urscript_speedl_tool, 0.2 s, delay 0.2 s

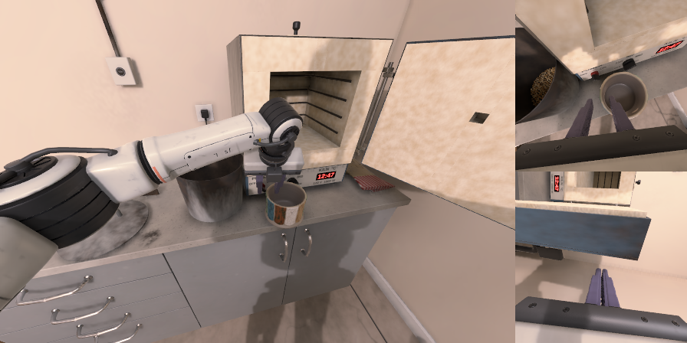R 706 15 316, -20 17 96, -2 -98 17, 3. L 31 321 401, -2 90 43, 100 1 4, 39. Head -13 33. Camera 449, 0 54 84, 100 0 0

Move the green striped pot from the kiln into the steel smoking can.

speedl(in_tool([0.000, 0.000, 0.000, 0.00, 0.00, 0.00]), a=5) # right
rq_move(242) # right
speedl(in_tool([0.004, 0.000, 0.087, 0.01, -0.11, 0.00]), a=5) # left
rq_move(178) # left
set_head([0.00, 0.00])
